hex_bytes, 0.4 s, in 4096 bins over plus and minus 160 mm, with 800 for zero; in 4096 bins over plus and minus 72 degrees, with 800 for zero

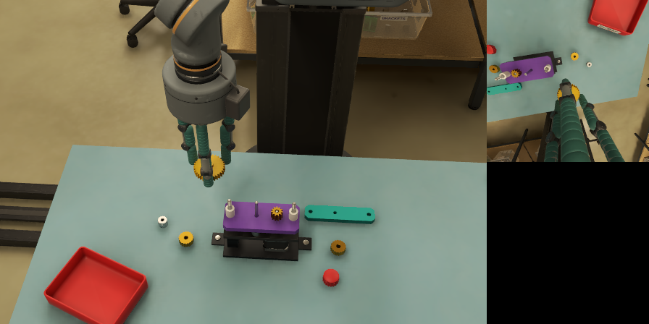R -71 728 622, 0 100 0, -87 0 -49, 45. Base. Camera 857, -2 76 65, 100 2 0

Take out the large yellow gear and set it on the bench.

6A886DC028088007F2B03800800800
